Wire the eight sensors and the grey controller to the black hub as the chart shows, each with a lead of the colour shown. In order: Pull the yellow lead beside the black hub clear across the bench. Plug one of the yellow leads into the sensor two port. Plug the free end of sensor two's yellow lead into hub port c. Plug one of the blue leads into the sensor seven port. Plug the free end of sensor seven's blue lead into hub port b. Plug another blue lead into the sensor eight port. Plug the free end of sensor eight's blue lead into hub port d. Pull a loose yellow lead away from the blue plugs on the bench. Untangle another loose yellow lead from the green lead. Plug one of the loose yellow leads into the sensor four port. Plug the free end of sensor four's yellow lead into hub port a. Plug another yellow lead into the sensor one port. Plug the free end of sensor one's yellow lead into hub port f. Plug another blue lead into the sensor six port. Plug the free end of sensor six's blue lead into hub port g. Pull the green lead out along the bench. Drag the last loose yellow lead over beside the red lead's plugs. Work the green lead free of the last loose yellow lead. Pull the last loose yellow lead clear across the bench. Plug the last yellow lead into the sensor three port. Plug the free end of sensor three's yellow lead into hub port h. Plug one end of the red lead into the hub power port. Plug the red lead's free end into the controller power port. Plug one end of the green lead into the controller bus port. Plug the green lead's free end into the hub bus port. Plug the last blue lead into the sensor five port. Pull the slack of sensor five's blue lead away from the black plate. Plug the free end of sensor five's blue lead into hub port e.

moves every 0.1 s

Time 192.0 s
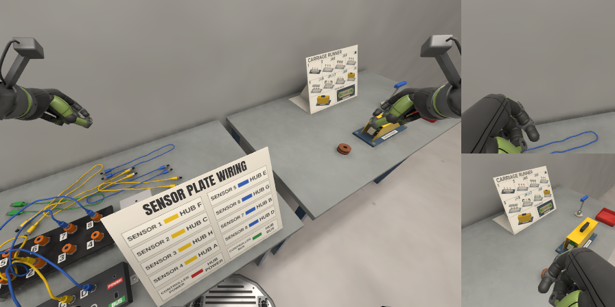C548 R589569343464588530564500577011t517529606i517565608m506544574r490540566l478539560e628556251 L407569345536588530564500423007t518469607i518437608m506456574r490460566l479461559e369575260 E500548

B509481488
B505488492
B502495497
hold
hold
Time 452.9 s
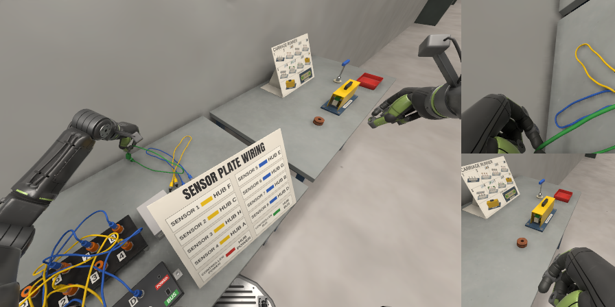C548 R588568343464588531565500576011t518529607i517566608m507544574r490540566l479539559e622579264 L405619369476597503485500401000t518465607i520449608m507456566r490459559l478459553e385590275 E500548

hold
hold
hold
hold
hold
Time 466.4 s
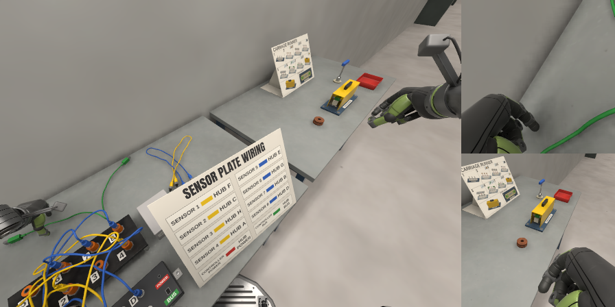C548 R588568344464588531565500576011t518529607i517566608m507544574r490540566l479539559e622579265 L344646309479597488551500414037t515488623i515417625m506456569r490459562l479460556e364556230 E500548

L515463513502498497500i500505500m500500497r500500497l501499498
L518474517503498497500t500506496i499496492m500500506r500501506l500501505
L511490510502499498500t500501488i500501482
Lt500499485i501502484m500500506
Lt501493488i502507491
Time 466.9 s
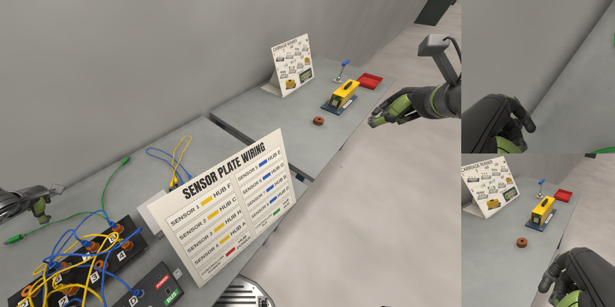C548 R588568344464588531565500576011t518529607i517566608m507544574r490540566l479539559e622579265 L350636315483598491553501415030t516485612i516423609m506456574r490460566l478461559e364555229 E500548

L500499499t501490494i501509498
Lt501490498i501512500
L509494508502499499500t501490499i501507500
L519488519504497497500t501494500i501505500
L528489528506496495500t500496500i500503500
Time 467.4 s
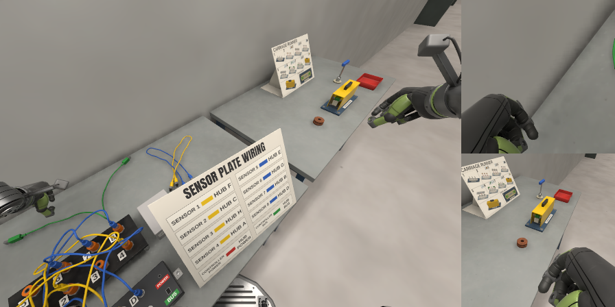C548 R588568344464588531565500576011t518529607i517566608m507544574r490540566l479539559e622579265 L354634319486599493555502416010t517471606i518435608m506456574r490460566l478460560e364555232 E500548

L533495533506495494500t499505500r500500499
L535499535506495494500t500505500i500501500
L536501534506495493500t500501500
L536500534507495493500t501497499i501503499m500500499l501500499
L536499534507495493500t500499500i500501500l501500500
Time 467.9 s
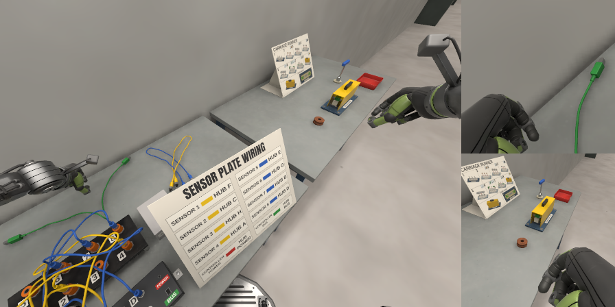C548 R588568344464588530565500576011t518529607i517566608m507544574r490540566l479539559e622579265 L373633338498600504563504422010t517472606i518437608m506456574r490460566l479460559e365552251 E500548

L536499534507495493500t500499500i500501500
L536500534507495493500t500497499i500502499m500500499r500500499l500500499
L536500534507496493500t500499500i500499500m500500501r500500501l500501500
L535500533507496493500
L535499534507495493500t500499501l500500501
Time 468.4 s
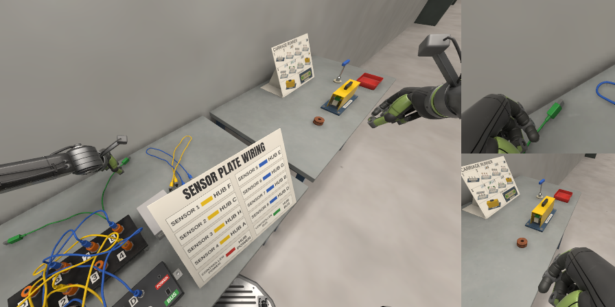C548 R588568344464588530565500576011t518529607i517566608m507544574r490540566l479539559e622579264 L394634358511598517570505429008t517470606i518438607m507456574r490460566l479461559e371554271 E500548

L536499534507495493500
L536500534507495493500
L536500533507495493500e523507532
L536500533507495493500e525507531
L536500534507495493500e528510531
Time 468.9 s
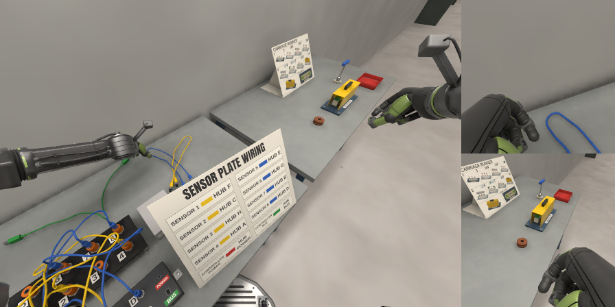C548 R588568343464588531565500576011t518529607i517566608m507544574r490540566l479539559e622579264 L414634377522593531577503436007t517469607i518437608m506456574r490460566l479461560e383558289 E500548

L535504534506495493500
L534507532506496493500
L525513522505497495500
L511519510503498498500
L502515502502499499500
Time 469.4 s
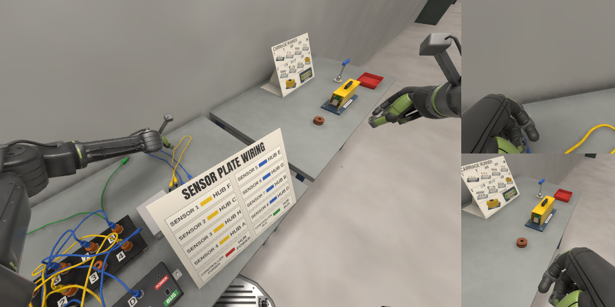C548 R588568343464588530565500576011t518529607i517566608m507544574r490540566l479539559e621578264 L429640391529587540581500442007t517469607i518437608m506456574r490460566l479461560e396566299 E500548

hold
hold
L499499499
hold
L503504505
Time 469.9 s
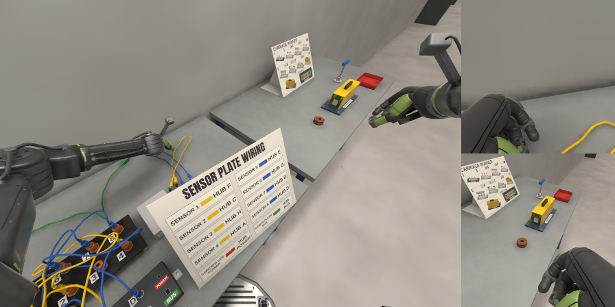C548 R588568343464588531565500576011t518529607i517566608m507544574r490540566l479539559e621579264 L429641392529587541581500442007t517469607i518437608m506456574r490460566l479461560e397567300 E500548

L507510513e520506512
L512516520
L514520525
L511518519500501500500
L506512510
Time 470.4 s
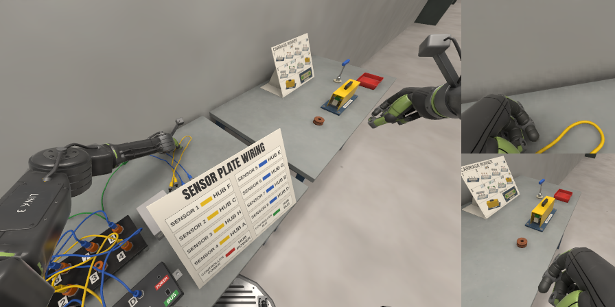C548 R588569343464588530565500576011t518529607i517566608m507544574r490540566l479539559e621579264 L435651402530587540581500441007t517469607i518437608m506456574r490460566l479461560e411574306 E500548

L502505503
hold
L499499499
hold
hold
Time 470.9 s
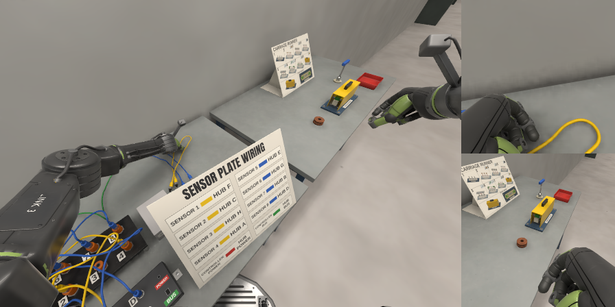C548 R588568343464588531565500576011t518529607i517566608m507544574r490540566l479539559e621579264 L436652403530587540581500441007t517469607i518437608m506456574r490460566l479461560e414576306 E500548

L499500499500499500500
L499502499
L500504499
L499504499
L499503499
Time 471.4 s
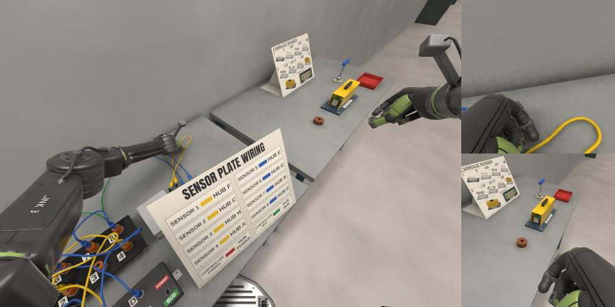C548 R588568343464588531565500576011t518529607i517566608m507544574r490540566l479539559e621579264 L436654404529587541581500442007t518469606i518437608m506456574r490460566l479461560e415577307 E500548

L499499499
hold
hold
hold
L500499498
hold
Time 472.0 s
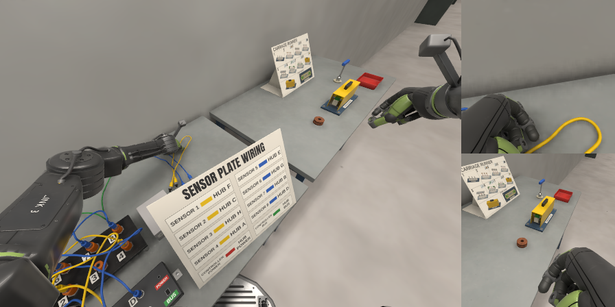C548 R588568343464588531565500576011t518529607i517566608m507544574r490540566l479539559e621579264 L436654403529587540581500442007t518469606i518437608m506456574r490460566l479461560e415577306 E500548

Lt500495500i500505500
L499499499
Li501505500
Li501505500
Li501505500
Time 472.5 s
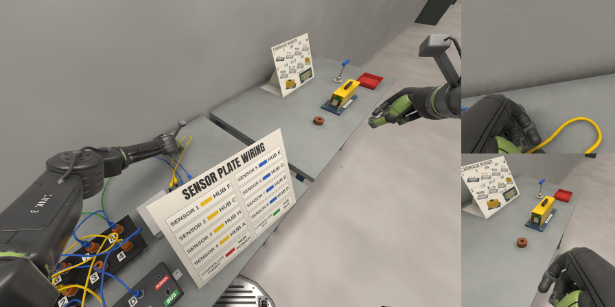C548 R588568343464588530565500576011t518529607i517566608m507544574r490540566l479539559e621579264 L436654403529587540581500442000t518464606i519443608m507456574r490460566l479461560e415577306 E500548

Lt499503500i500505500
Lt500504500i500505499
Li501505499
L499500499i501504499
Lt500498499i500501499r500500499
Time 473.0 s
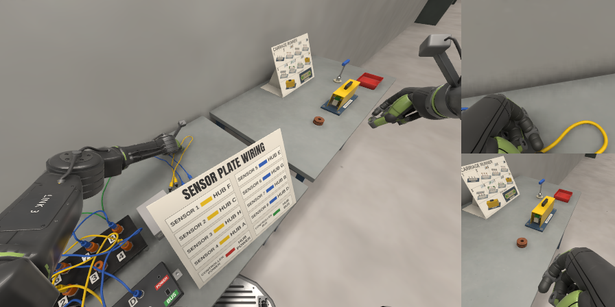C548 R588568343464588531565500576011t518529607i517566608m507544574r490540566l479539559e621579264 L436654403529587541581500442000t518467606i520451607m507456574r490460566l479461560e415577306 E500548

L500501499t500494498i500502498m500500497r500500497l500500498
Lt500495499
Li500502499m500500497r500500497l501500497
Lt500496499i500503499m500500497r500500497
Lt500495499i501504498m500500497l501500498
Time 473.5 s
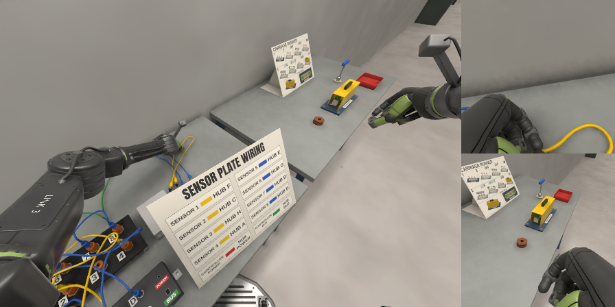C548 R588568343464588531565500576011t518529607i517566608m507544574r490540566l479539559e621579264 L436654404529587541581500442000t518465606i519450607m507456571r491460562l479461557e416577307 E500548

Lt500495498m500500497r500500497l500500498
L499500499t500494498i501505497m500500497l500500498
L499494497t501493497i501506496m500500497r499500497l500500498
L498485494m500500497l500499498
L498474490t501495498i501505497m500500497r500499498l500499498
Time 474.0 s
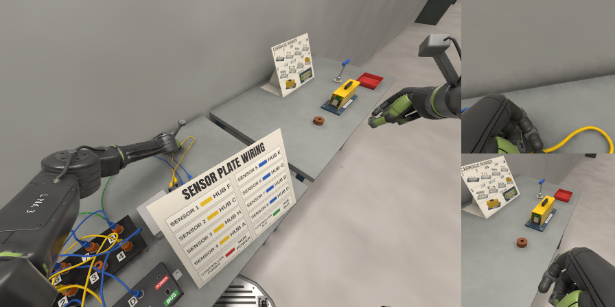C548 R588568343464588530565500576011t518529607i517566608m507544574r490540566l479539559e621579264 L436651402529587540581500442000t518464606i519450607m507456566r490460559l479460554e413575306 E500548

L498468484t500497499i500503498m500499498
L498466480i501504498m500499500r500498500l500499499e474478493
L499467479t501495498l500499500e476478492
L499468479i501505497r499499499l500499500e478481490
L499468478t501494497i501506496m500500499l500500499e480482490
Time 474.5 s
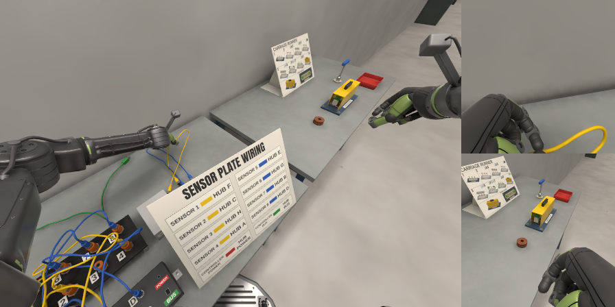C548 R588568343464588530565500576011t518529607i517566608m507544574r490540566l479539559e621579264 L435634393529587541581500442000t518464606i520450608m507455565r490458558l478459552e399564301 E500548

L499467478500500500500t501493497r500499498l500500499e481482489
L499468478e483484489
L499467480501500500500m500500499e484483489
L499467481
L499466484502500501500
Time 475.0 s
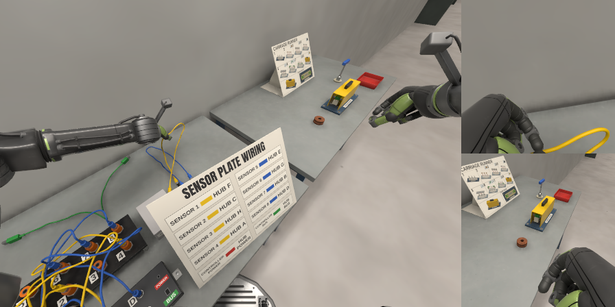C548 R588567343464588530565500576011t518529607i517566608m507544574r490540566l479539559e621578265 L435616382528586542582501442000t517464607i519450608m507455563r490457556l478459551e389554295 E500548

L500462488504500501500
L500462493504501502500
L500462498505501502500e495485495
L500462502506500502500t501495498i501505497e500484499
L500462505506500502500t501496499i501503498m500500501r500500501
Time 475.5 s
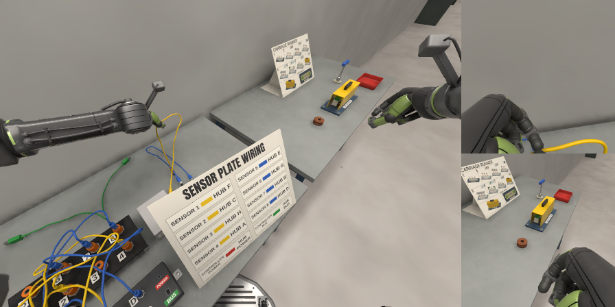C548 R588568343464588531565500576011t518529607i517566608m507544574r490540566l479539559e622579264 L435596379526583550581510442000t517464607i519450608m507455563r490457556l478459551e385547291 E500548

L500470504504500502500m500501502r500501502l501500501
L499474503504500501500t500496498m500501503l501501502
L500486502r500501502
L500494500
Ll500500501
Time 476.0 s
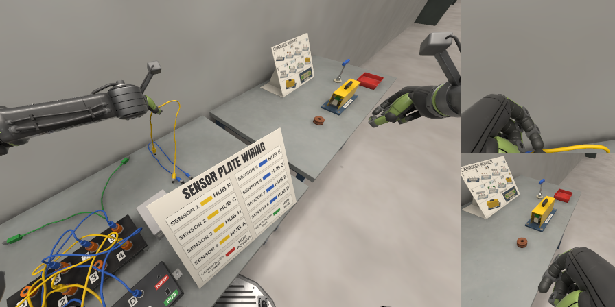C548 R588568343464588531565500576011t518529607i517566608m507544574r490540566l479539559e621578265 L435585381524581554581514443000t518464607i520450608m507456566r490458559l479460553e385544291 E500548

L499499499m500500501
L499499499
hold
hold
hold
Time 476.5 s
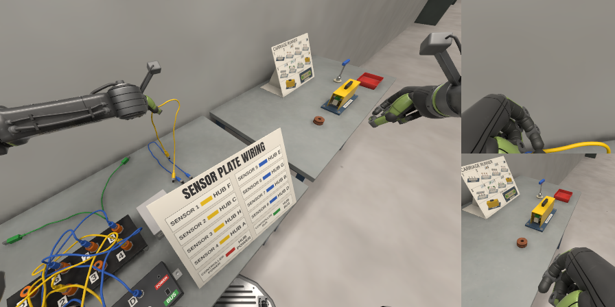C548 R588568343464588531565500576011t518529607i517566608m507544574r490540566l479539559e621578265 L435585381524581554581514443000t518464607i520450608m507456567r490458559l478460554e385544291 E500548

hold
hold
hold
hold
hold
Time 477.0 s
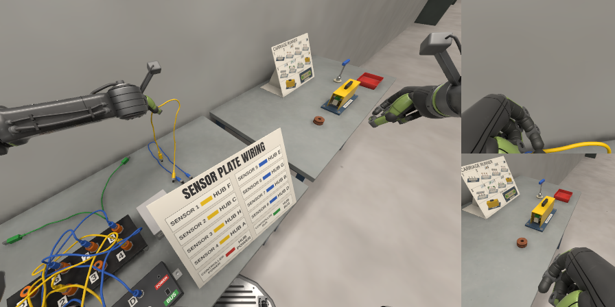C548 R588568343464588530565500576011t518529607i517566608m507544574r490540566l479539559e621578265 L435585381524581554581514443000t518464607i520450608m507456567r490458559l478460554e385544291 E500548

hold
hold
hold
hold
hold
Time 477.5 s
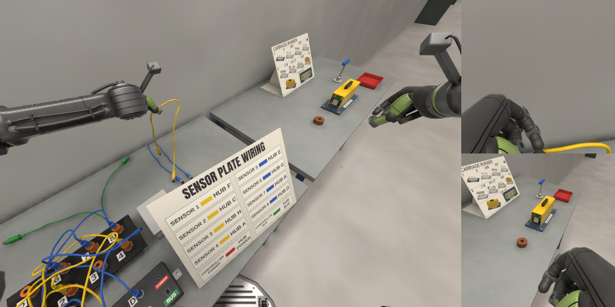C548 R588568343464588530565500576011t518529607i517566608m507544574r490540566l479539559e621578265 L435585381524581554581514443000t518464607i520450608m507456567r490458559l478460554e385544291 E500548

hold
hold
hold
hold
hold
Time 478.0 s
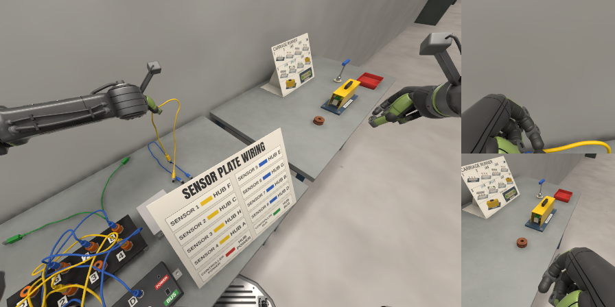C548 R588568343464588531565500576011t518529607i517566608m507544574r490540566l479539559e621578265 L435585381524581554581514443000t518464607i520450608m507456567r490458559l478460554e385544291 E500548

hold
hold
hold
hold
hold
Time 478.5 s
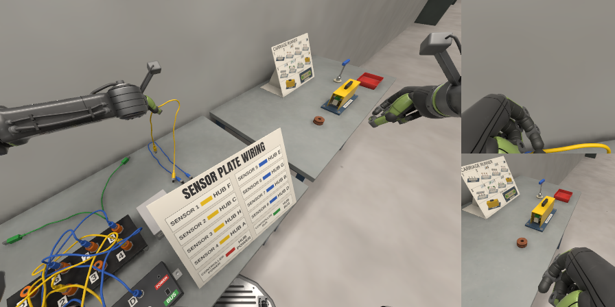C548 R588568343464588530565500576011t518529607i517566608m507544574r490540566l479539559e621578265 L435585381524581554581514443000t518464607i520450608m507456567r490458559l478460554e385544291 E500548

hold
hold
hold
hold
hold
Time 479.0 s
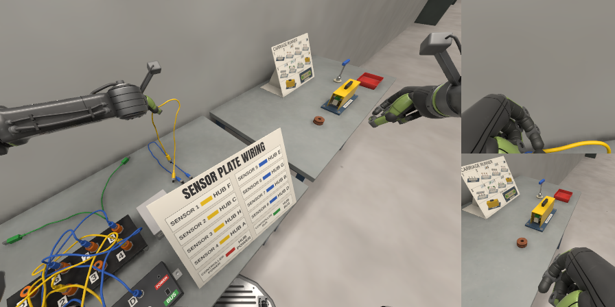C548 R588568343464588530565500576011t518529607i517566608m507544574r490540566l479539559e621578265 L435585381524581554581514443000t518464607i520450608m507456567r490458559l478460554e385544291 E500548

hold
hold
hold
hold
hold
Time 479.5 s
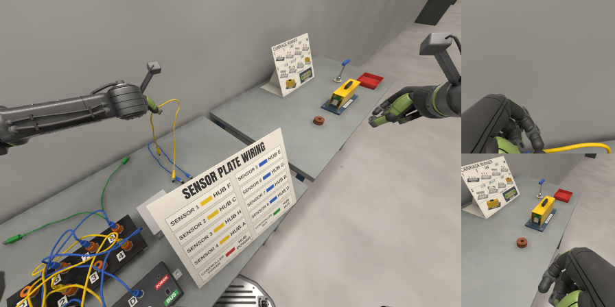C548 R588568343464588530565500576011t518529607i517566608m507544574r490540566l479539559e621578265 L435585381524581554581514443000t518464607i520450608m507456567r490458559l478460554e385544291 E500548

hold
L497487494503500501500
L495475489505500502500
L494466486506500502500e492488489
L493462485506500502500e492487488
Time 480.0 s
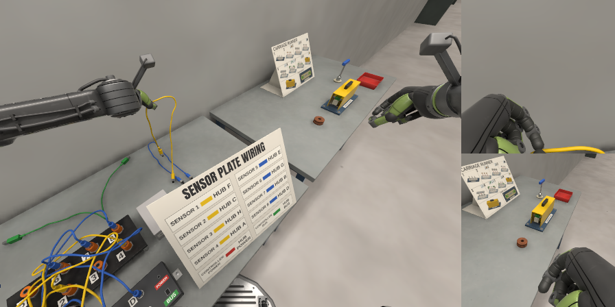C548 R588568343464588530565500576011t518529607i517566608m507544574r490540566l479539559e621579264 L433576378522578559580519444000t518464607i520450608m507456567r490458559l478460554e382542287 E500548

L493460485507500502500e492488487
L493460485507500502500
L493459487507500503500
L493459490508500503500
L493458494508500503500
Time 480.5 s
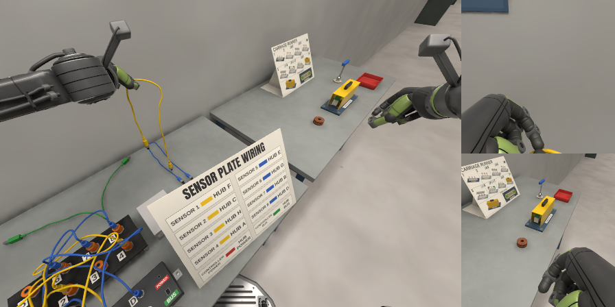C548 R588568343464588531565500576011t518529607i517566608m507544574r490540566l479539559e621579264 L429554372519570569579531447000t518464607i520450608m507456567r490458559l478460554e378537280 E500548

L492460496508500503500e497490492
L494468497507500502500e498490493
L496479498505500501500e500495497
L498490499
L499496499
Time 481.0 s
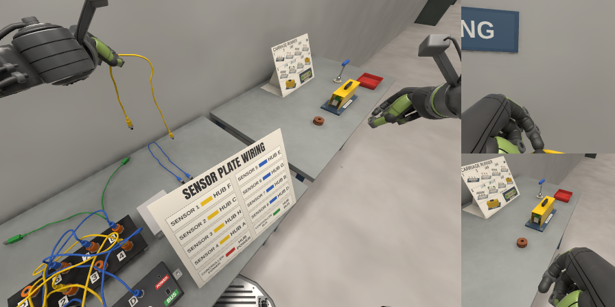C548 R588568343464588531565500576011t518529607i517566608m507544574r490540566l479539559e621579264 L427540371517563576578539451000t518464607i520450608m507456567r490458559l478460554e377533278 E500548

hold
hold
hold
hold
hold
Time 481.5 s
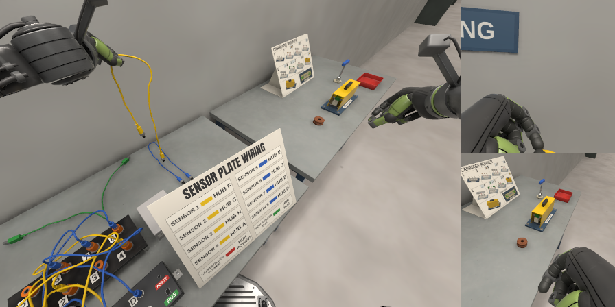C548 R588568343464588531565500576011t518529607i517566608m507544574r490540566l479539559e621579264 L427540371517563576578539451000t518464607i520450608m507456567r490458559l478460554e377533277 E500548

hold
hold
hold
hold
hold
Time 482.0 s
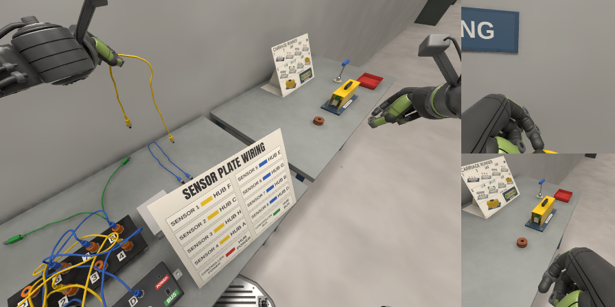C548 R588568343464588530565500576011t518529607i517566608m507544574r490540566l479539559e622579264 L427540371517563576578539451000t518464607i520450608m507456567r490458559l478460554e377533277 E500548

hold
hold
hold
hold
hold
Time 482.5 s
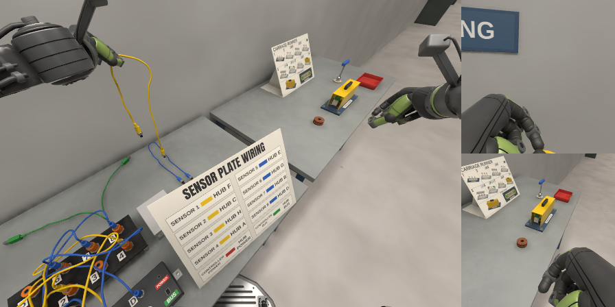C548 R588568343464588530565500576011t518529607i517566608m507544574r490540566l479539559e622579264 L427540371517563576578539451000t518464607i520450608m507456567r490458559l478460554e377533277 E500548

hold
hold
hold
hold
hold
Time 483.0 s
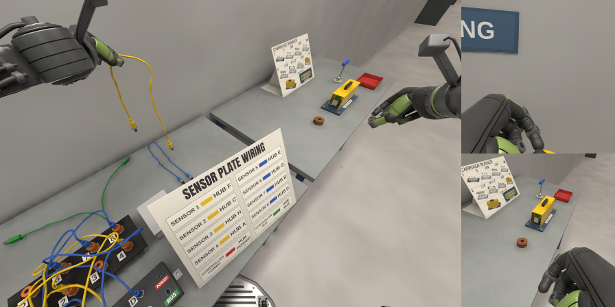C548 R588568343464588531565500576011t518529607i517566608m507544574r490540566l479539559e622579264 L427540371517563576578539451000t518464607i520450608m507456567r490458559l478460554e377533277 E500548

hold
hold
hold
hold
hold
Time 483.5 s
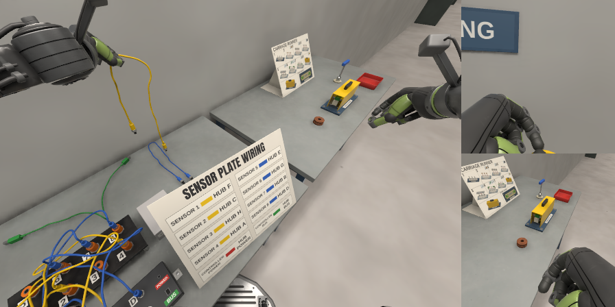C548 R588568343464588531565500576011t518529607i517566608m507544574r490540566l479539559e622579264 L427540371517563576578539451000t518464607i520450608m507456567r490458559l478460554e377533277 E500548

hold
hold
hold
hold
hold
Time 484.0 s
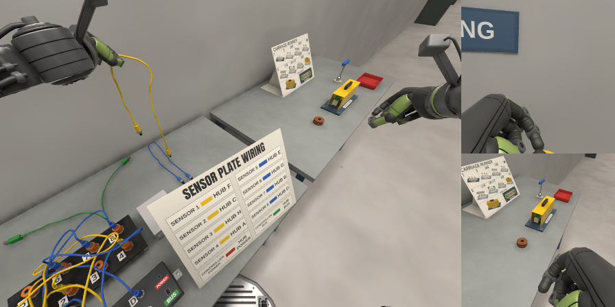C548 R588568343464588531565500576011t518529607i517566608m507544574r490540566l479539559e622579264 L427540371517563576578539451000t518464607i520450608m507456567r490458559l478460554e377533277 E500548

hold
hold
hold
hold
B497503500
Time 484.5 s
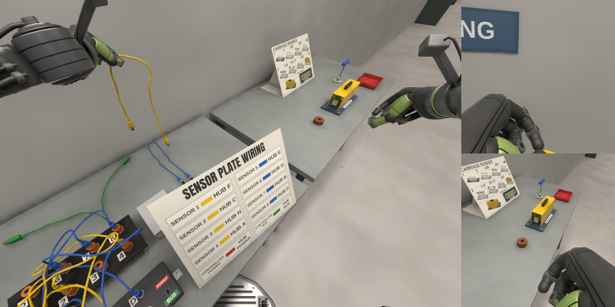C548 R588568343464588530565500576011t518529607i517566608m507544574r490540566l479539559e622579264 L427540371517563576578539451000t518464607i520450608m507456567r490458559l478460554e377533277 E500548

B490510500
B480520500
B470529501
B463536501
B459540501
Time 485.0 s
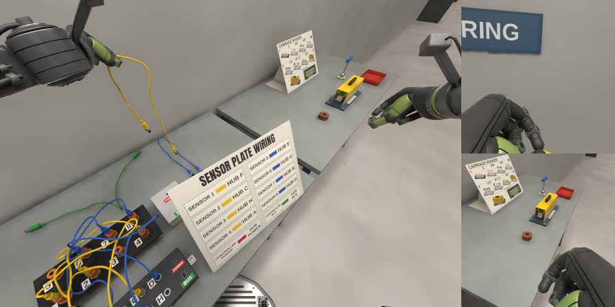C548 R587568342464588530565500576011t518529607i517566608m507544574r490540566l479539559e621578263 L426540370517563576578539451000t518464607i520450608m507456567r490458559l478460554e375533275 E500548

B457542500
B458541500
B462537500
B468531501
B476523501
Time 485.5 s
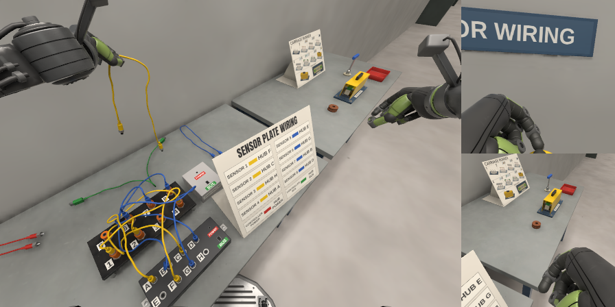C548 R588568344464588531565500576011t518529607i517566608m507544574r490540566l479539559e622579266 L427540371517563576578538451000t518464607i520450608m507456567r490458559l478460554e378533279 E500548

B485514500
hold
hold
hold
hold
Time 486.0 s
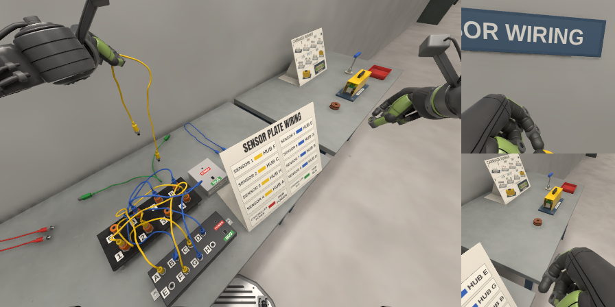C548 R588569344464588530565500576011t518529607i517566608m507544574r490540566l479539559e621579264 L427540371517563576578539451000t518464607i520450608m507456567r490458559l478460554e377533278 E500548

hold
hold
hold
hold
hold
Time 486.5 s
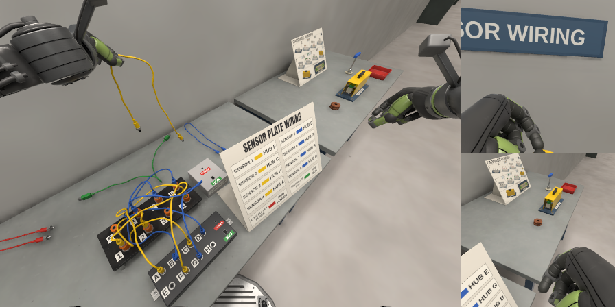C548 R588568343464588531565500576011t518529607i517566608m507544574r490540566l479539559e622579265 L427540371517563576578539451000t518464607i520450608m507456567r490458559l478460554e377533278 E500548

hold
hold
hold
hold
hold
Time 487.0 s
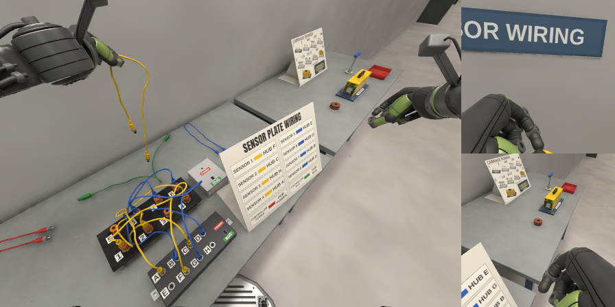C548 R588568343464588531565500576011t518529607i517566608m507544574r490540566l479539559e622579264 L427540371517563576578539451000t518464607i520450608m507456567r490458559l478460554e377533278 E500548

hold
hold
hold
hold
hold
